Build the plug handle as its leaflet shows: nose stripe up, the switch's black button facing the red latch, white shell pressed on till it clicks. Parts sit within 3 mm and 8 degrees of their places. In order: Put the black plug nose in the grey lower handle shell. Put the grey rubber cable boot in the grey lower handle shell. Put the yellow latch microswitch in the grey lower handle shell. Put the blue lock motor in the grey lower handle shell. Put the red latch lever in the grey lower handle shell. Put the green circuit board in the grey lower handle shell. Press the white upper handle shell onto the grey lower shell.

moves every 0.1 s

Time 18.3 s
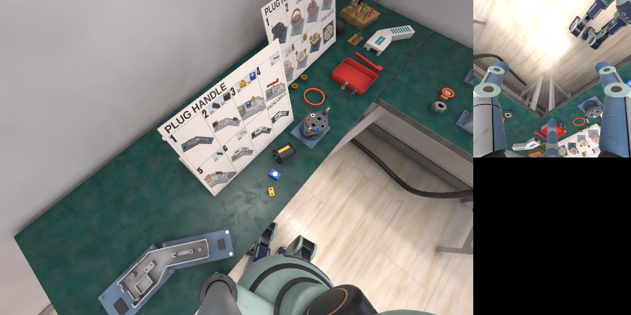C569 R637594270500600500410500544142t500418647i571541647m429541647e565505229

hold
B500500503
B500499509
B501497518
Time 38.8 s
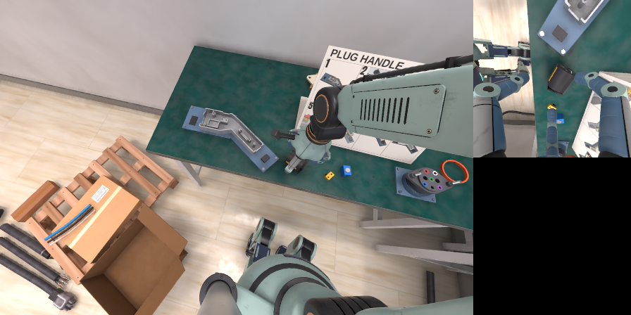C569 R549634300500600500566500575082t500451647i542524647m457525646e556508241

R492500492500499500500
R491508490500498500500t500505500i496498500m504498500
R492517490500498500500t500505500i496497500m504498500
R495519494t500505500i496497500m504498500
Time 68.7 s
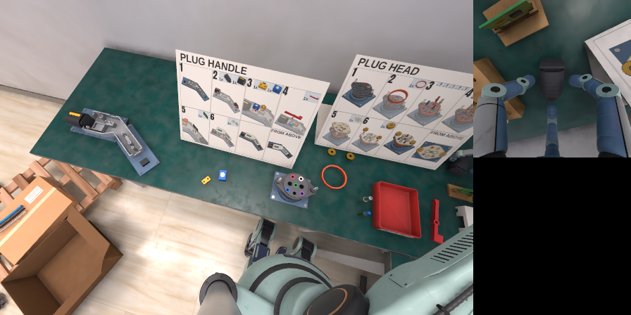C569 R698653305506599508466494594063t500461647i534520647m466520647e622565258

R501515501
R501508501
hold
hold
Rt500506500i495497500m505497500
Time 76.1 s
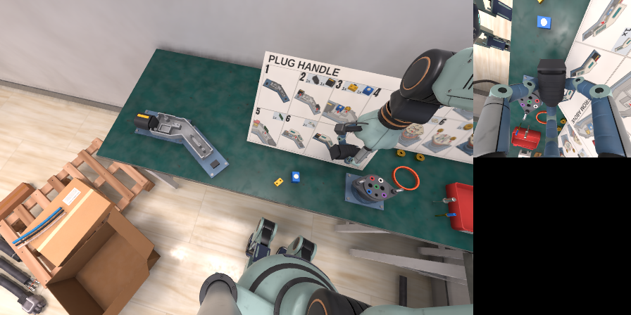C569 R578621300500600494549505587041t500471646i524514646m474514646e561507237

R431499501497515502500
R431497502497515502500
R433497503497514502500
R435499503497514502500t501512495m512493495
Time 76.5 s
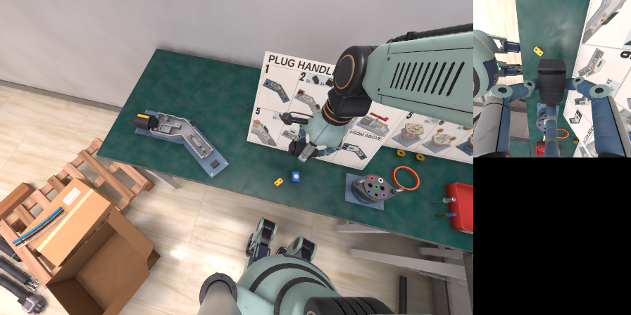C569 R549620300497599490566509574041t500471646i524514646m474513646e556506236

R434501505497514501500
R433501505497515501500
R433501504497515501500
R433500502497514501500t501512496i486489494m512494496
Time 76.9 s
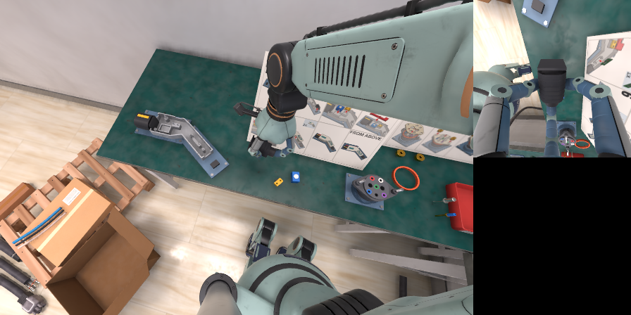C569 R520621301496599486581511558041t500472646i524514646m474514646e550508243

R435501501497514501500
R438505501496515501500
R442515502496516500500
R448525502496516500500
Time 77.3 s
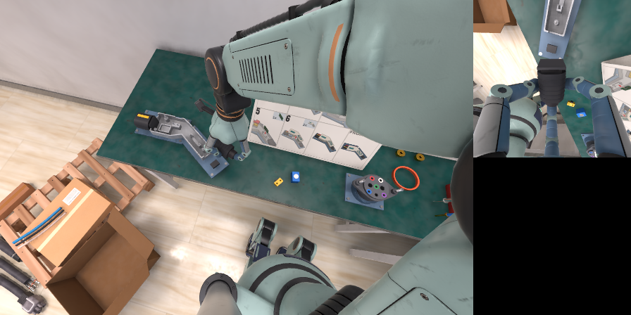C569 R494625302494598482592513537041t500471646i525513646m475514646e540513252

R461535502496515500500
R475541502497514500500
R488535503498510500500
R496524502499506500500
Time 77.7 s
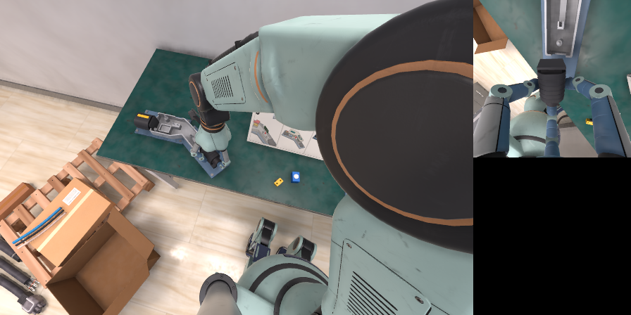C569 R485639302492597479597513521041t500471646i525513646m475514646e531521262

R499512501
R500504500500501501500
hold
R500500501
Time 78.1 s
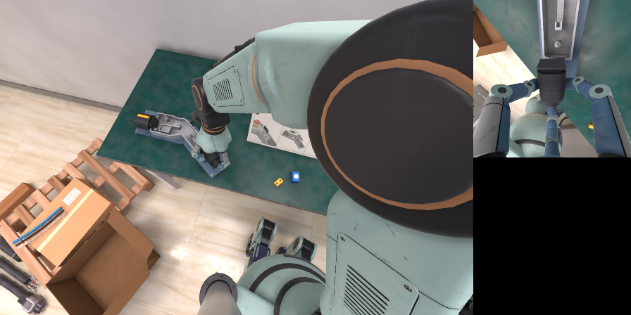C569 R485642302490597479597514518041t500471646i525513646m475514646e530522264

hold
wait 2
R500502500501500500500
R500504500501501500500
R501505500501501500500
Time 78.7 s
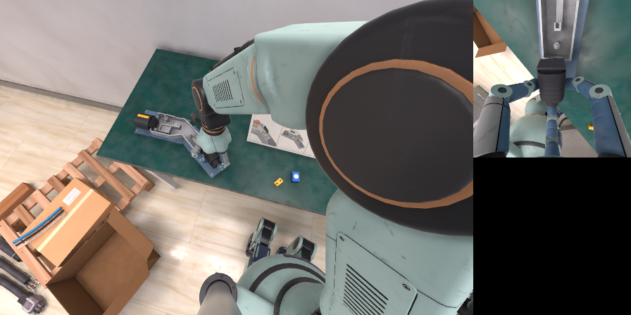C569 R485643302490598480597513518041t500471646i525513646m475514646e530523264

R501505500
R500503500
R500501500
Rt501512496i486489493m511494496
hold
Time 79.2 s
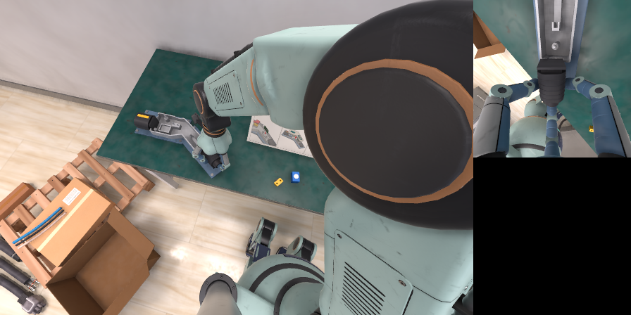C569 R485645302490598481598513518041t500471646i525513646m475514646e530523265

hold
R499500500501501500500
R499501500
R500503500500501501500
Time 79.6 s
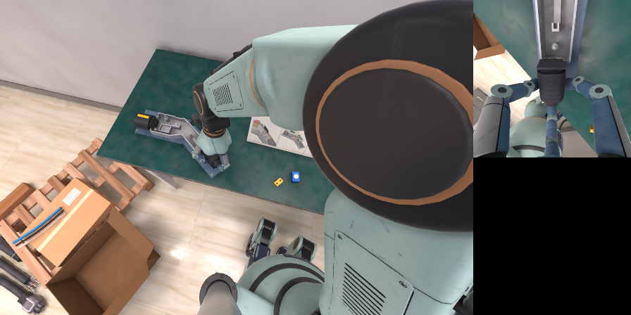C569 R485645302490598482598513517041t500471646i525513646m475514646e530523265

R500505500
R500504501500500500500
R499503501
R500503501
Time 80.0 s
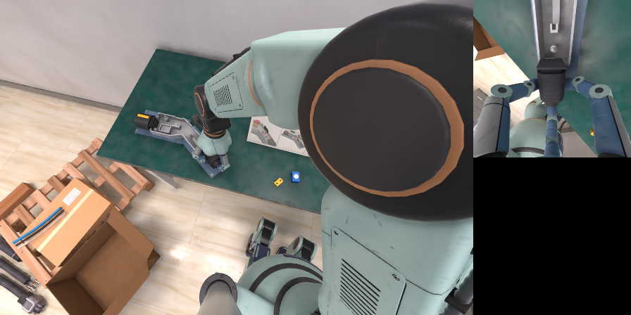C569 R485647303489598481598514516041t500471646i525513646m475514646e529524266

R501503501
R502501502
R503501502500500499500
R501501501504500495500
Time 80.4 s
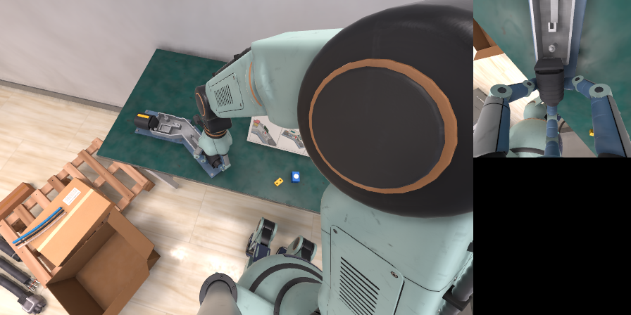C569 R485647303491598482598512517041t500470646i526511645m476514646e529524266

R499502500507500491500
R498503499509501490500
R497504499509501490500t501513496i486492494m509493496
R498504500505501493500
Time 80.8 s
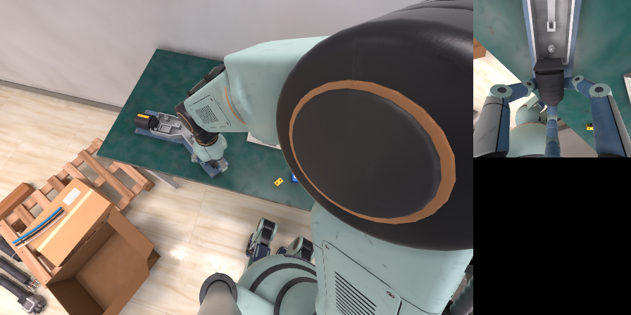C569 R485648303504600494598497518041t500471646i525512645m476514646e525523263

R499504501
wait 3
Rt501512496m509491495
hold
hold
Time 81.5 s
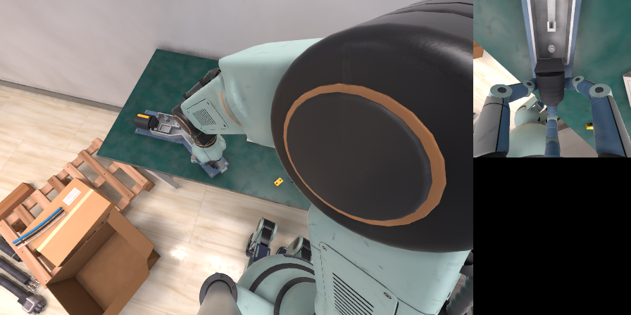C569 R485648303505600495598496518041t500471646i525512645m475514646e524523263

R500497502
R500492502
R500492501
R501492501499501501500t501514495m509493496
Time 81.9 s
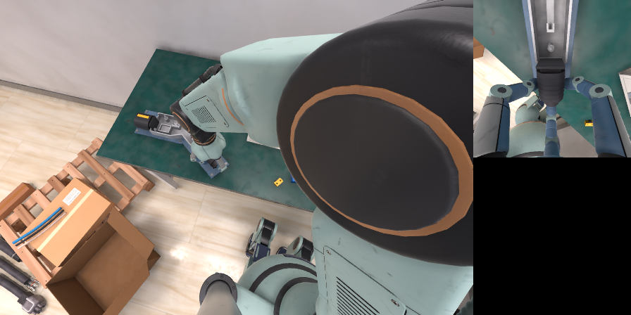C569 R485646303505600494598496517041t500470646i525512645m475512645e525522262

R501495500498501502500
R501498501496501503500
R500499501494501505500
R500499501492501506500
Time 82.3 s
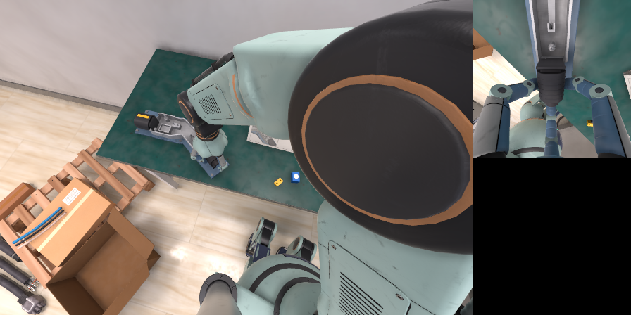C569 R485644303499599487599503516041t500471646i525513645m475513645e527522263

R501500500493501506500
R501500500494501505500
R501499501496501503500
R501499501497500502500
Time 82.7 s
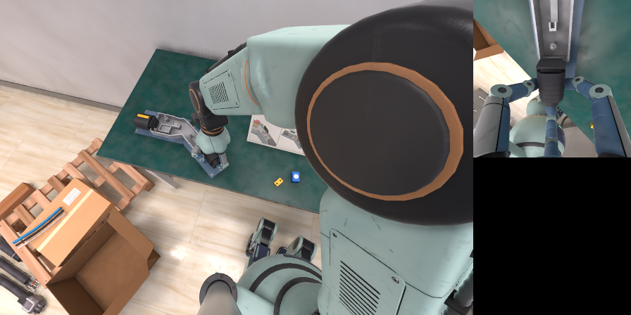C569 R485644303493598480599510514041t500471646i525513645m475513645e529524265

R501500500498500501500t501514495m510495497
hold
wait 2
Rt501514495i488489494
hold
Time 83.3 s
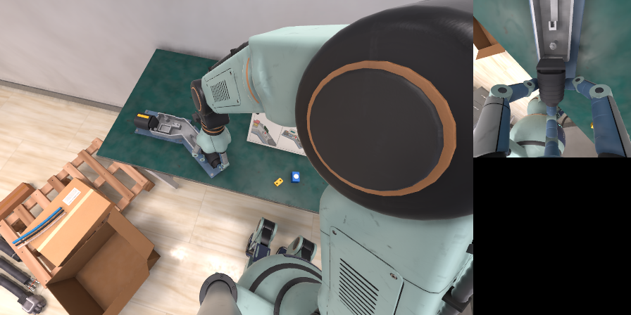C569 R485644303492597478598511514041t500471646i525513645m475513646e529524266

hold
R500500499502499502500
R501501498504498503500
R501502498503498502500
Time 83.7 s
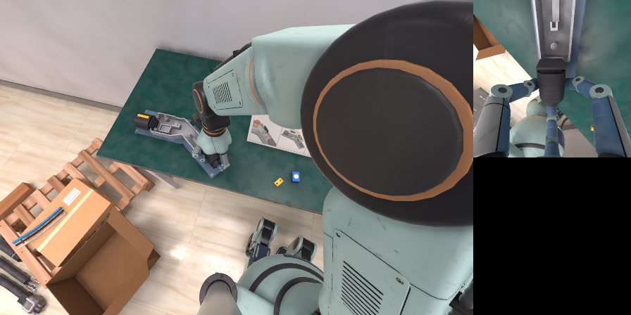C569 R485645302490598481598513516041t500471646i525513645m475514646e530523265

R500502499
R500503500
R500504500
R500503501
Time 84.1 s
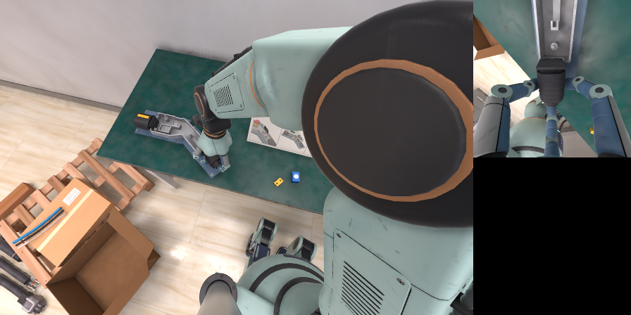C569 R485646302490598482598513517041t500471646i525513645m475514646e529523265

R499502502
R500502502
R501503501
R503503501t501512495i488489494
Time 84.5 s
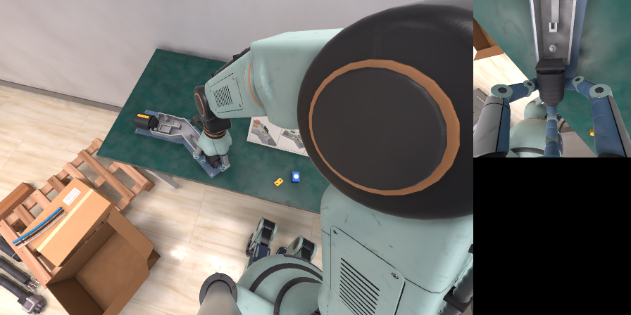C569 R485647303490598481598513517041t500471646i525512645m475514646e529524266

R503502502
R501502502503500496500
R499503500507500491500
R497503499509501489500t501514495i488492495m508493496
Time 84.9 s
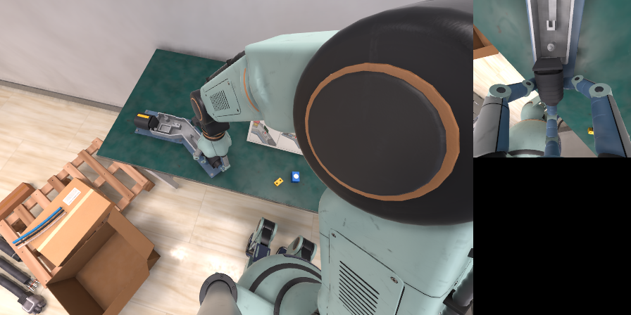C569 R486648303493599485598509518041t500469646i526510645m476513646e528524265

R496504499509501489500
R497504500
R499503500502500498500
R500503501
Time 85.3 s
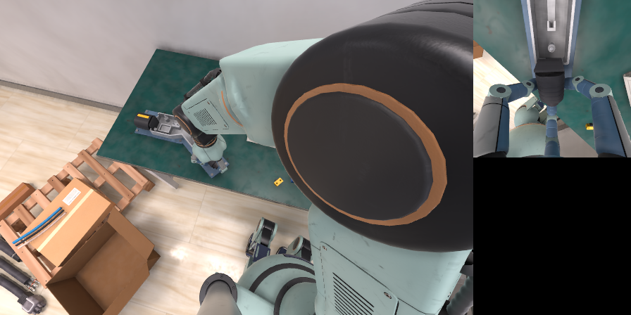C569 R485648302505600495598496518041t500470646i525512645m475514646e524523263

hold
hold
hold
hold
R500496501
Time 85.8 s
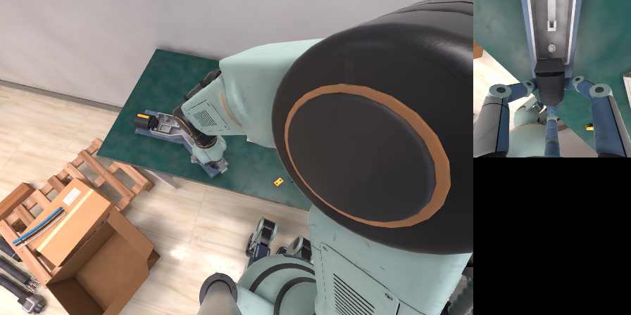C569 R485648302504600495598496518041t500471645i525512645m475514646e524523263

R501490502499501499500
R501490501498501500500
R500493500498501501500t501514495
R500496500496501503500
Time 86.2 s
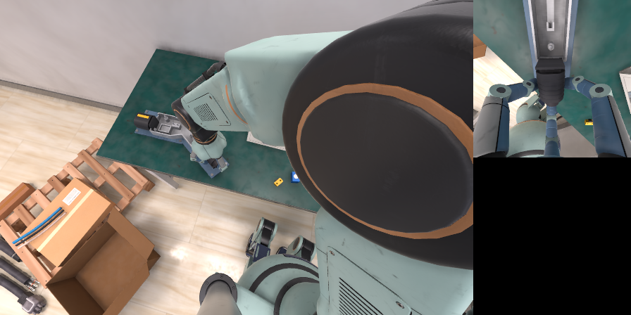C569 R485645302504600493599498517041t500471646i525512645m475513645e526522262

R501498500493501505500
R501499500491501507500
R501499501492501507500
R501499500494500505500
